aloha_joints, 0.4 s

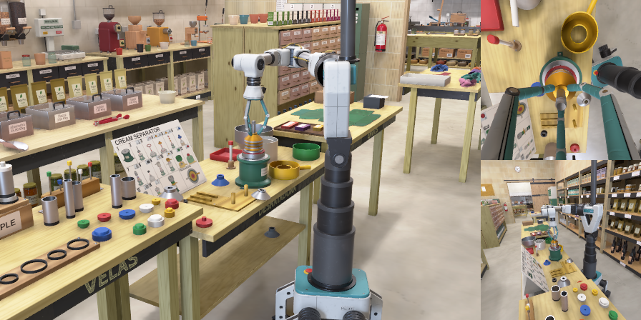R joints 98 70 -94 129 -88 90 114, 350 -237 229, 0 0 -100, -57 82 0, 28, tips 0 -20 199, 18 11 199, -17 10 199. Torso joints 342. Base. Camera 128 1944 773, 12 -95 -29, -99 -13 0
[1.711, 1.228, -1.645, 2.253, -1.538, 1.565, 1.991, 0.16, 0.000, -0.020, 0.199, 0.018, 0.011, 0.199, -0.017, 0.010, 0.199, 0.342, 0.000, 0.000, 0.000]

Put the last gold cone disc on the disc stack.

[1.817, 1.227, -1.668, 2.252, -1.465, 1.601, 1.989, 0.19, 0.000, -0.024, 0.199, 0.020, 0.012, 0.199, -0.020, 0.012, 0.199, 0.338, 0.000, 0.000, 0.000]
